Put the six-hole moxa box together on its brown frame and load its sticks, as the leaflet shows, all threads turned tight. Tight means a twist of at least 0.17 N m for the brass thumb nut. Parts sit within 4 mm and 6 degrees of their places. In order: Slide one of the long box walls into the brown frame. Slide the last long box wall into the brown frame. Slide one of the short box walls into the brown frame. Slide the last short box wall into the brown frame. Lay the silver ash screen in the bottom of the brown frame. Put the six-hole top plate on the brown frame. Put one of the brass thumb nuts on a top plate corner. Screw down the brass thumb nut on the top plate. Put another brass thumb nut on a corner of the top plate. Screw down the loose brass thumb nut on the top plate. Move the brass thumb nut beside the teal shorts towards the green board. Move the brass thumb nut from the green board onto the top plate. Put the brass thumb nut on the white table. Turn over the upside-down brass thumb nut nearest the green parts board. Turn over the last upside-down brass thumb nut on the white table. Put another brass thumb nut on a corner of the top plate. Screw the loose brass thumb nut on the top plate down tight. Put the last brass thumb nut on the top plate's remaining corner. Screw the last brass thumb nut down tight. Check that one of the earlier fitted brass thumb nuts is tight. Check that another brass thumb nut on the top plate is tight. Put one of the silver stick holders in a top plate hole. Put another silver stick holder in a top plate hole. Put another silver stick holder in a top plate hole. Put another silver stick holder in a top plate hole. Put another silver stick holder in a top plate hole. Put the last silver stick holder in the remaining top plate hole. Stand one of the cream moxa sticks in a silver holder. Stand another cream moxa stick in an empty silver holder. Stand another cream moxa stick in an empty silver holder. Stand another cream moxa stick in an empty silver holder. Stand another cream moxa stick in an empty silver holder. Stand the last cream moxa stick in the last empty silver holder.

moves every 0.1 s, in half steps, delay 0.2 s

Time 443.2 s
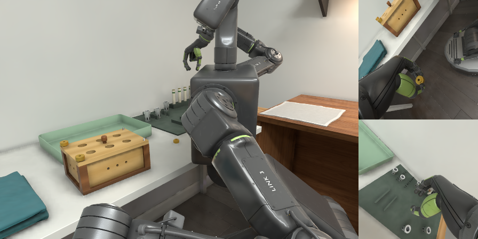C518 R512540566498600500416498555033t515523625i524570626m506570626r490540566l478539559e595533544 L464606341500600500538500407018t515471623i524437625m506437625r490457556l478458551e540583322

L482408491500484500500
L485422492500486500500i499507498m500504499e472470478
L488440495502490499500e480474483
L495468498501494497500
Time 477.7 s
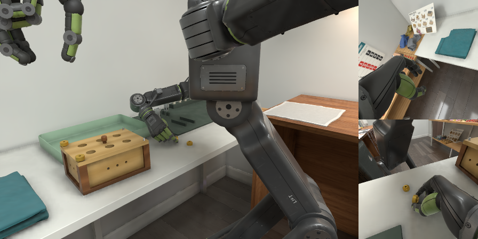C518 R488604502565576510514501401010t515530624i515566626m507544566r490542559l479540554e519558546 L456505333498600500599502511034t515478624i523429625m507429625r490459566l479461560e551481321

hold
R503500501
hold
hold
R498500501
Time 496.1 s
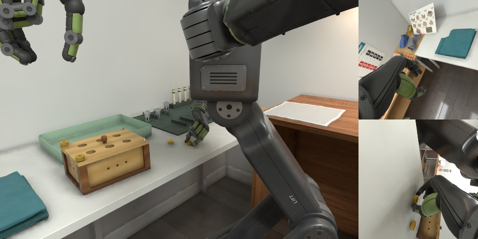C518 R504606496437566459556501417012t514529624i515567626m506544574r490540566l478539560e570526561 L456505333498600500599502511034t515478624i523429625m507429625r490459566l479461560e550481320

Rt501505499i501493498m500500499r500500499l501500499
Rt502509497i502489496m500500497r500500497l501500497
Rt502512496i502487496
Rt502511497m500500497r500500497l501500497
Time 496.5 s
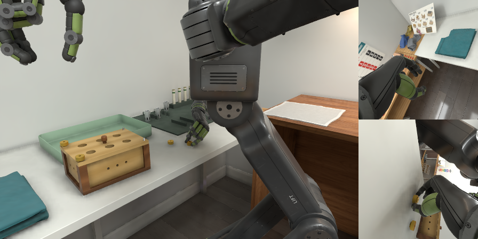C518 R504606496437566458556501417010t514530625i515566626m506544574r490540565l479539559e570526561 L456505333498600500599502511034t515478624i523429625m507429625r490459566l479461560e550481320

Rm500500497r500500497l501501497
Rm500500497
Rm500500497r500500497l500500498
Rm500500497l500500498
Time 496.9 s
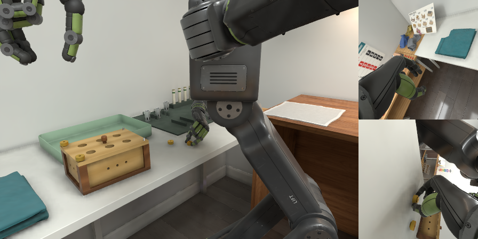C518 R504606496437566458556501417009t514530624i515565625m507544570r490540561l479540555e570526561 L456505333498600500599502511034t515478624i523429625m507429625r490459566l479461560e550481320

Rm500500497r500501497l500500498
R496500502503500496500
R496496500508500489500m500500497l500501499
R496492500514500482500r499501498l500501499
R495488498515500477500t501509498i501491498m500501498
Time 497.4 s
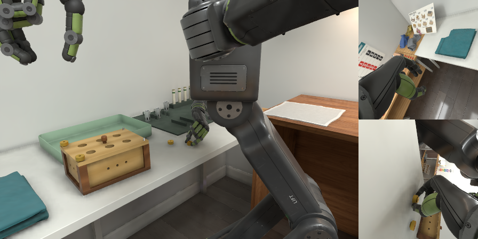C518 R504606496438568459556501417009t514530624i515564625m507544565r490541558l479540552e568525562 L456505333498600500599502511034t515478624i523429625m507429625r490459566l479461560e550481320

R494486496517500472500t501505499i501495499r500502499l500501500
R495486498519500471500m500500501r500501501
R495488498519500471500m500500503r500500502l500500502
R494492496519500471500
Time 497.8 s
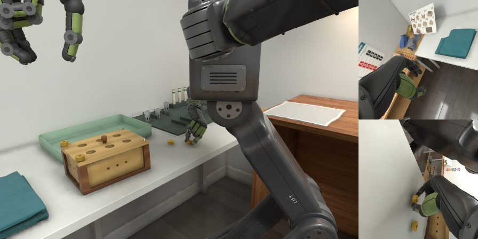C518 R503604496450580467556500417010t515530624i515565625m507545563r490542556l478541551e562523565 L456505333498600500599502511034t515478624i523429625m507429625r490459566l479461560e550481320

R494494496519500471500m500500502r500499502
R495494498520500472500
R493496499520502472500
R492496497519502471500
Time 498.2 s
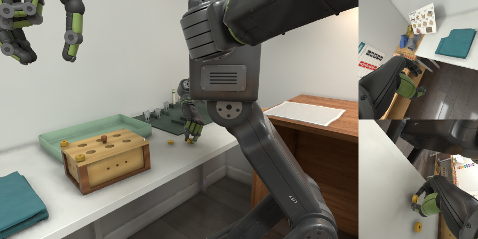C518 R503603495469593479556500417010t515529624i515565625m507545566r490542559l478541553e557531564 L456505333498600500599502511034t515478624i523429625m507429625r490459566l479461560e551481321

R494496496519500471500
R494498496520500472500
R492498497519500471500
R492498497519500471500
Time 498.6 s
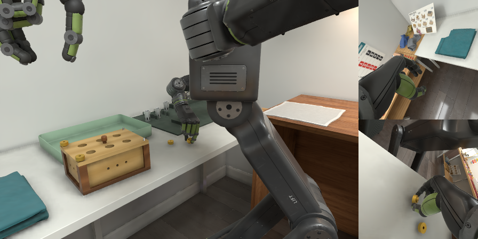C518 R503603495490599493556500417010t515529624i515565625m507544566r490541559l478541553e550543560 L456505333498600500599502511034t515478624i523429625m507429625r490459566l479461560e551481320

R494498496520500472500
R494500496520500472500
R492500497519500471500e446524475
R492502497519500471500e443512483
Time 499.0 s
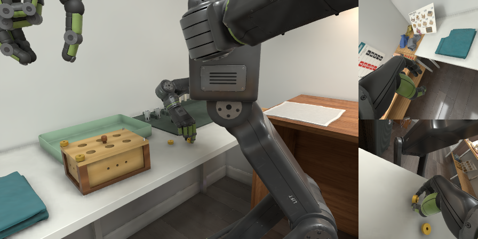C518 R503603495511599508556500417010t515529624i515565625m507544566r490541559l478541553e539553554 L456505333498600500599502511034t515478624i523429625m507429625r490459566l479461560e551482321

R492504497520500472500e440508487
R495504498520500472500e442506486
R495506498518500473500e446504484
R495508498518500473500e447500484
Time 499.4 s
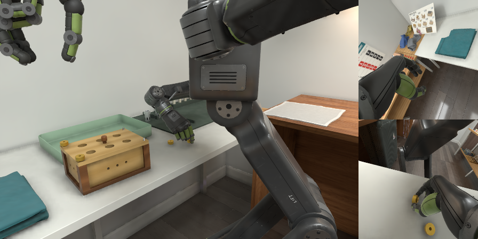C518 R502603494533592522556500417010t515529624i515565625m507544566r490541559l478541553e526557549 L456505333498600500599502511034t515478624i523429625m507429625r490459566l479461560e551481321

R497506499515500477500e456500484
R497504499511500481500
R497502499508500489500e480500492
hold
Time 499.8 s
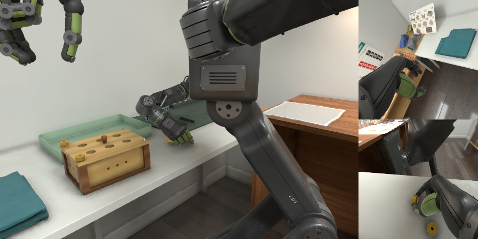C518 R502604494550580534556501417010t515529624i515565625m507544566r490541559l478541553e515557546 L456505332498600500599502511034t515478624i523429625m507429625r490459566l479461560e551481321

hold
R501504502
R501508502t500504499i500496499e495494504
Rt500501500i500499500
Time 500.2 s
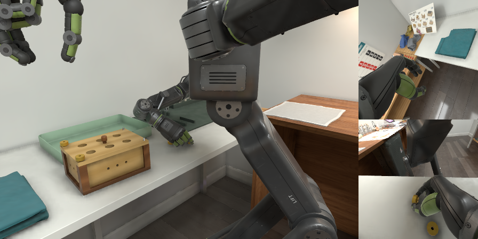C518 R502604494554576537556501417010t515529624i515565625m507544566r490541559l478541553e513557545 L455505332498600500599502511034t515478624i523429625m507429625r490459566l479461560e551481321

Rt500499500i500501500
Rt500497500i500503500
Rt500495500i500505500
Rt500493500i500507500m500500502r500500502l500500502
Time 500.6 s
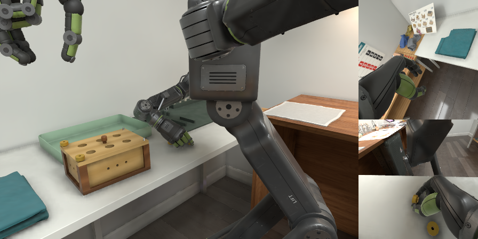C518 R502605494554576537556501417011t515529625i515566626m507544566r490541559l478541553e512556545 L456505332498600500599502511034t515478624i523429625m507429625r490459566l479461560e551481321

Ri500504500m500499505r500498503l500500503
Rt500497500m499500506r500498504l501498504
R499500503498502501500m499500505
R499498503495500504500r500500502l501499503
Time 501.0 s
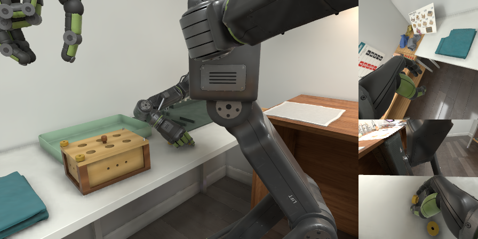C518 R502605494554576537556501417021t515522625i515572625m507544568r490541561l478541555e512556545 L456505332498600500599502511034t515478624i523429625m507429625r490459566l479461560e551481321

R502496504490500512500m500500502r500500502l500500502e505484520
R504496505486500520500e512470534
R504496505484500526500r500501501
R504494505480500528500r500501501
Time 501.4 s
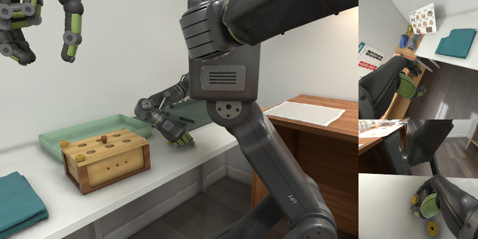C518 R502605494550579534556500417022t515521625i515572625m506544573r490539565l479539559e513555547 L455505332498600500599502511034t515478624i523429625m507429625r490459566l479461560e551481321

R505494506480500528500
R505496506480500528500
R504498505480500528500
R506498504480500528500e553476525
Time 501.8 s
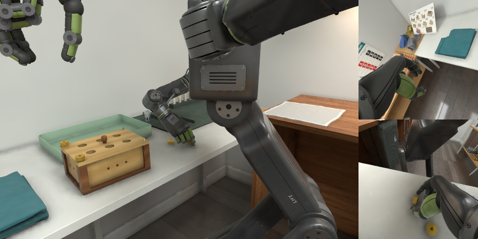C518 R502605494532592523556501417022t515521625i515572625m506544574r490540566l478539559e520549555 L456505333498600500599502511034t515478624i523429625m507429625r490459566l479461560e551481321

R505498506480500528500
R505498506480500528500
R504498505480500528500
R504500505480500528500
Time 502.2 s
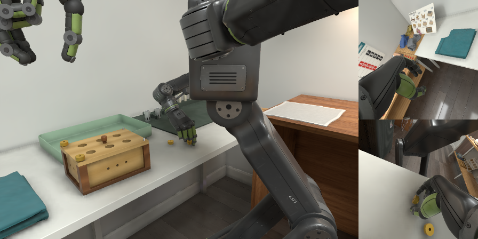C518 R503605495512599508556500417022t515521625i515572625m506544574r490540566l478539559e531543561 L456505333498600500599502511034t515478624i523429625m507429625r490459566l479461560e551481321

R504500505480500528500
R505500506480500528500
R504500505478500528500
R504500505478500528500
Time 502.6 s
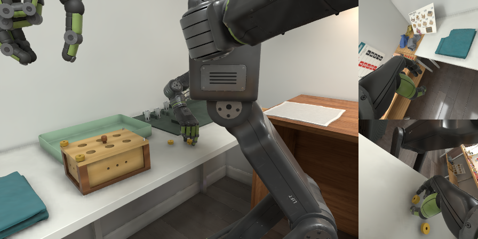C518 R503604495490599494556500417022t515521625i515572625m506544574r490540566l478539559e541533566 L456505333498600500599502511034t515478624i523429625m507429625r490459566l479461560e551481321

R504500505480500528500
R504502505480500528500
R504502505480500528500
R504504505480500528500
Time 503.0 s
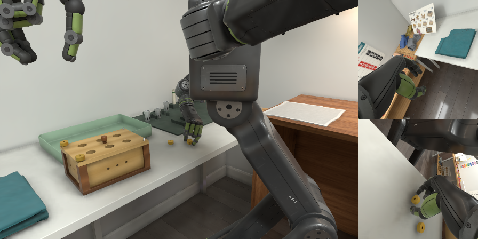C518 R503604496469593479556500417022t515521625i515572625m506544574r490540566l478539559e548522569 L456505333498600500599502511034t515478624i523429625m507429625r490459566l479461560e551481321

R504504503482500527500
R502502504486500520500
R499502503491500513500
R498502501494498510500
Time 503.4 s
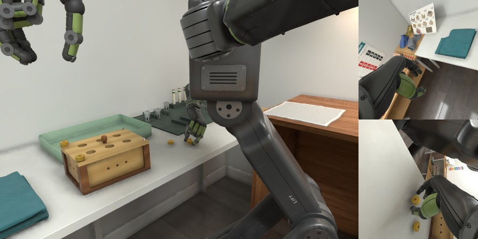C518 R504605496451581467555500417022t515521625i515572625m506544574r490540566l479539559e552515570 L456505333498600500599502511034t515478624i523429625m507429625r490459566l479461560e551481321

R498500496494498510500e513510494
R497500495494498510500e529516490
R502502499494500510500e539520485
R499502498490500512500e560536473
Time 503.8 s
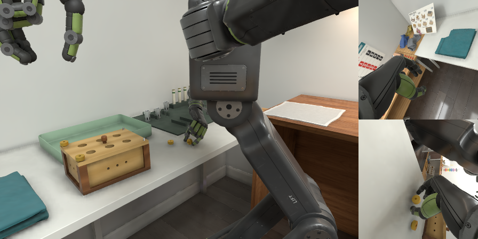C518 R503605496444574463556501417022t515521625i515572625m506544574r490540566l479539559e553515570 L456505333498600500599502511034t515478624i523429625m507429625r490459566l479461560e551481320

R501502502490500512500e581548456
R503502510497502508500e566534461
hold
hold
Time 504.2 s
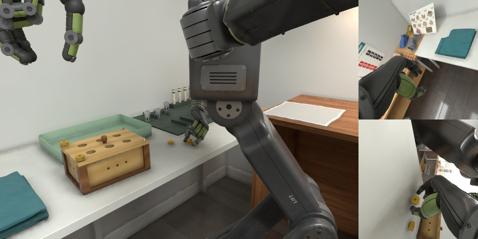C518 R504605496438566458556500417022t515521625i515572625m506544574r490540566l478539559e566523563 L456505333498600500599502511034t515478624i523429625m507429625r490459566l479461560e551481321

hold
hold
hold
hold
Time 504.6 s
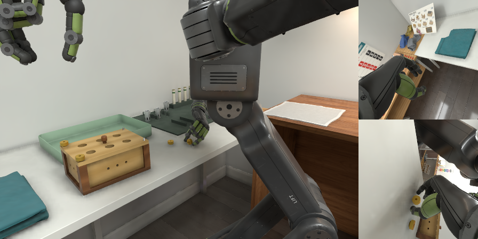C518 R504605497437566459556501417022t515521625i515572625m506544574r490540566l479539559e570524561 L456505333498600500599502511034t515478624i523429625m507429625r490459566l479461560e550481320

R499498498
hold
hold
R497498504
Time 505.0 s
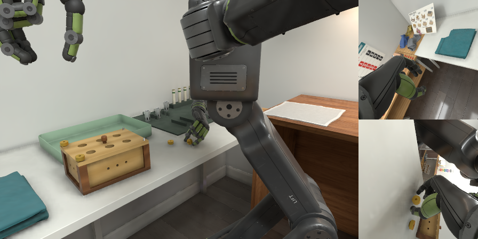C518 R504605497437566459556501417022t515521625i515572625m506544574r490540566l478539559e570524562 L456505333498600500599502511034t515478624i523429625m507429625r490459566l479461560e551481320

R495498504t500506500i499495500e510506493
hold
Rt500505500i500495500
Rt500505500i500494500
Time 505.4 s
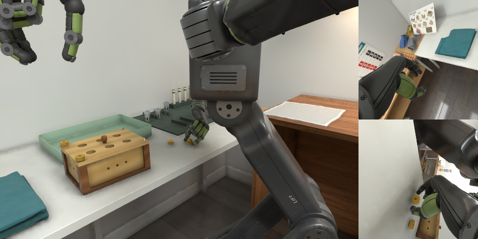C518 R504605497437566459555501417020t515522625i515572625m506544574r490540566l478539559e570525561 L456505333498600500599502511034t515478624i523429625m507429625r490459566l479461560e551481320

Rt500505500i500494500
Rt500505500i500494500
Rt500502499i500496499
Rt501506498i501492498m500500499r500500498l500500499
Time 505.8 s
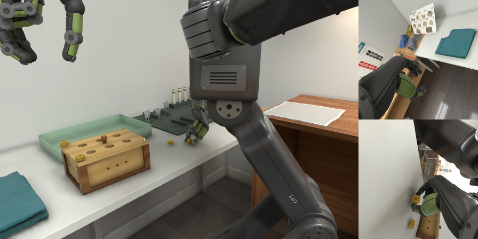C518 R504605497437566459556501417011t515529625i515565626m506544574r490540566l479539559e571525561 L456505333498600500599502511034t515478624i523429625m507429625r490459566l479461560e551481320

Rt501511496i502489496m500500497r500500497l501500497
Rt501512496i502489496r500500497
Rt501513497i502488497m500500497r500500497l501501497
Rm500500497r500500497
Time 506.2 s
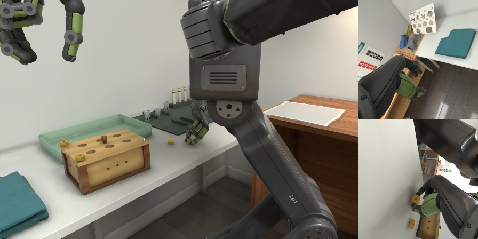C518 R504605497437566459556501417010t515529624i515564626m506544573r490540564l479539558e571525561 L456505333498600500599502511034t515478624i523429625m507429625r490459566l479461560e551481320

Rm500500497r500500497l500500498
Ri502488496m500500497r500500497l500500498
hold
Rt501512497m500500497r500501497l500501498
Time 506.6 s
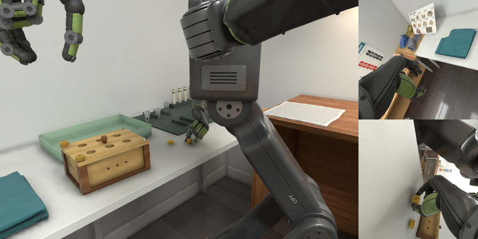C518 R504605497437566459555501417009t515530624i515564626m506544569r490540560l479540555e571525561 L456505333498600500599502511034t515478624i523429625m507429625r490459566l479461560e551481320

R497498499504500494500
R497496499507500488500m500500497l500501498
R496492500513498480500
R495490498516498474500m500501498r499501499l500501499
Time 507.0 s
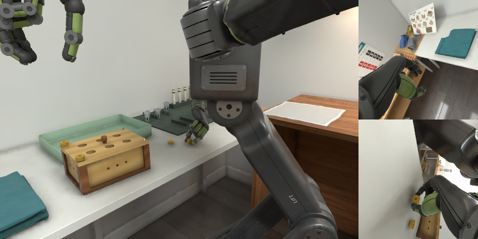C518 R503605497438567460555501417009t515529624i516563625m506544566r490541557l479541553e570525561 L456505333498600500599502511034t515478624i523429625m507429625r490459566l479461560e551481320

R494490496519500471500
R494490496519502471500
R495492498520500472500t502512497r500502499
R495494498520500472500
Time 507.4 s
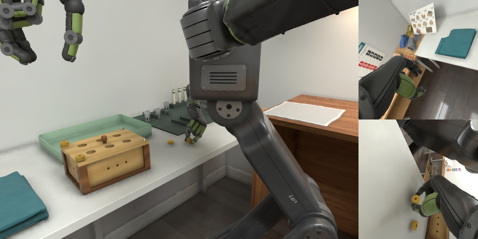C518 R503604496452581467556500417010t515529624i516563625m506545563r490542556l478542551e562523565 L456505333498600500599502511034t515478624i523429625m507429625r490459566l479461560e551481320

R495494498519502471500
R492496497519502471500
R492498497519500471500
R493498499519500471500
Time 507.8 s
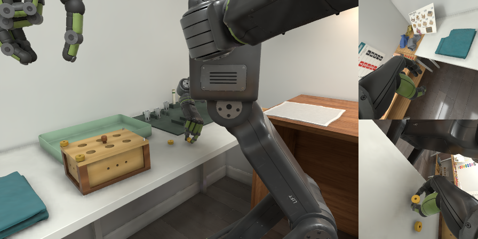C518 R503603496470593480556500417010t516529625i516563625m506545563r490543556l478542551e558531564 L456505333498600500599502511034t515478624i523429625m507429625r490459566l479461560e551481321

R492498497520500472500
R494498496520500472500
R494498496519500471500
R492500497519500471500
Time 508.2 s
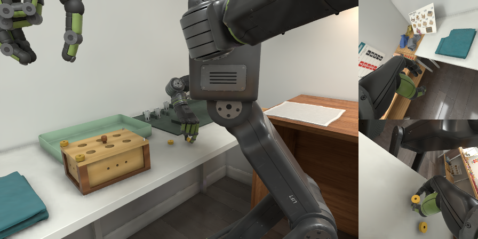C518 R503603496491599495556500417010t516529625i516563625m506545563r490543556l478542551e549544559 L456505333498600500599502511034t515478624i523429625m507429625r490459566l479461560e551481320

R492500497520500472500
R494500496520500472500
R494502496519500471500e445522478
R494502496519500471500e441512484
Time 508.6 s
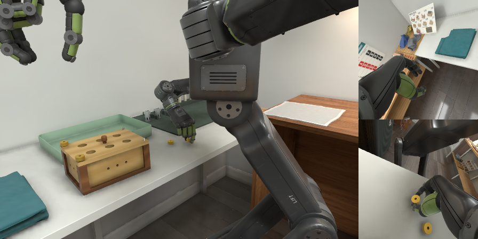C518 R503603495513599509556500417010t516529625i516563625m506545563r490543556l478542551e538553553 L456505333498600500599502511034t515478624i523429625m507429625r490459566l479461560e551481321

R493504499520500472500e443506488
R495506498520500472500e445504487
R495506498518500473500e446502484
R495506498518500473500e450502484
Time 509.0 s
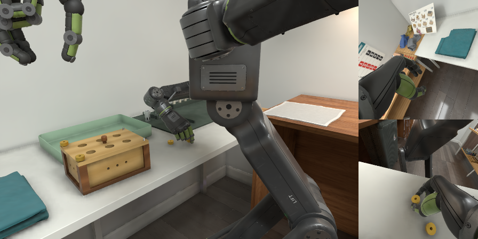C518 R502603495535591523556500417010t516529625i516563625m506545563r490543556l478542551e526557549 L456505333498600500599502511034t515478624i523429625m507429625r490459566l479461560e551481321

R496506500514500478500
R497504499511500486500e472500489
R500500500505500493500
hold
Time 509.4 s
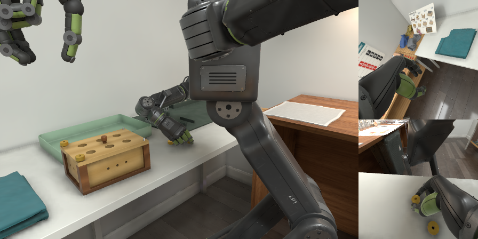C518 R502605495551579535556500417010t516529625i516563625m506545563r490543556l478542551e515558545 L455505332498600500599502511034t515478624i523429625m507429625r490459566l479461560e551482321

hold
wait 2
R499500503
R499502503
hold
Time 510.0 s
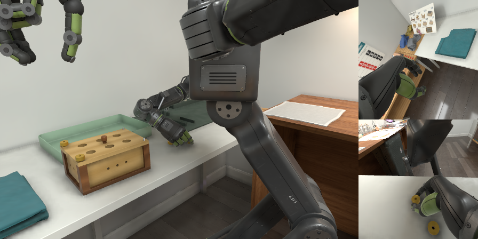C518 R502605494554576536556500417010t516529625i516563625m506545563r490543556l478542551e513557545 L456505333498600500599502511034t515478624i523429625m507429625r490459566l479461560e551481321

R501500502
hold
hold
R501504502
R501508502t501510498i501492498e493494504
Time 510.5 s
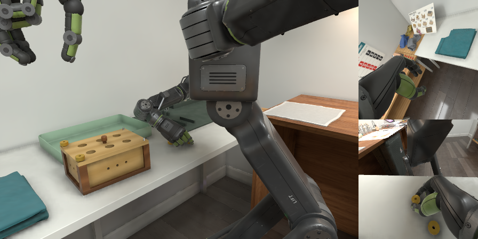C518 R502605495554576536556500417010t516529625i516563625m506545563r490543556l478542551e514557545 L456505332498600500599502511034t515478624i523429625m507429625r490459566l479461560e551481321

Rt500503499i500497499
Rt499499500i500501500
R499502503t499496500i500503500
Rt499495500i500505500
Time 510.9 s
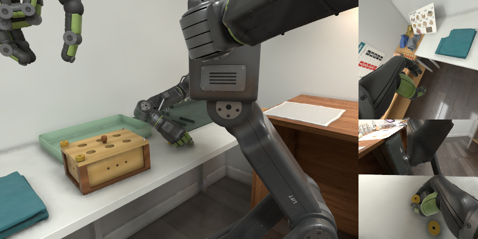C518 R502606495554576537556500417011t516529625i516564625m506545563r490543556l478542551e513557545 L456505332498600500599502511034t515478624i523429625m507429625r490459566l479461560e551482321

Rt499491500i500509500m500499505r500498504l501498503
Rt498491500i499510500m500500506l500499503
Rt498492500i499508500m500500506r500498507l501498505
Rt497494500i498506500m500500506r500500504l500499503
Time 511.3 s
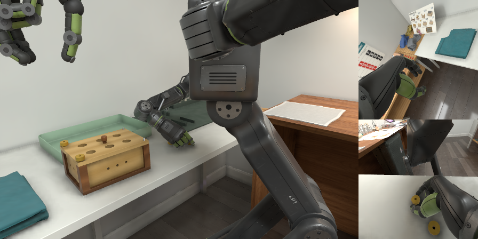C518 R502606495554576536556500417019t517523624i516570625m506544566r490542558l478541553e513557545 L456505332498600500599502511034t515478624i523429625m507429625r490459566l479461560e551482321

Rt497496500m500499505r500500504
R499500503t498500500i499502500m500499504r500499504l500499504
R499494503t499507499i500496499m500499501r500499502l501500502
R499486503t500513498i501490499m500500497r500500498l501500499e492486511
